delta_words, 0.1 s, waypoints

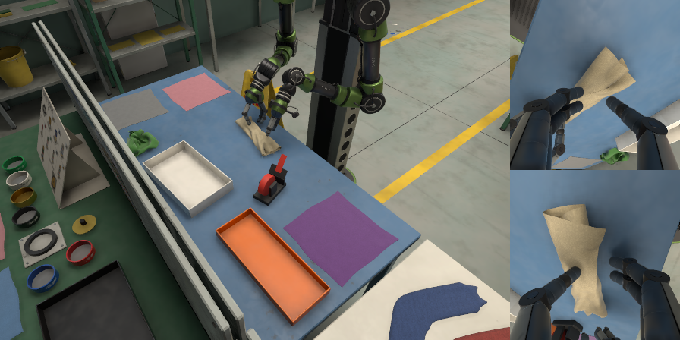R -31 909 1193, -3 95 -31, 83 20 52, 41, tips 0 -29 146, 12 29 147, -12 29 146. L 36 865 1072, -32 95 -3, -31 -14 -94, 32, tips 0 25 146, 12 -24 147, -12 -24 146. Base. Camera 944, -2 72 69, 100 3 0

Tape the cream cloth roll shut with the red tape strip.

R right 0 close 1t500500500i500500500m500500500 L left 3 up 4 near 6 tipaway 9 ccw 12 tipleft 6 close 1t500500500i500500500m500500500 B500500500
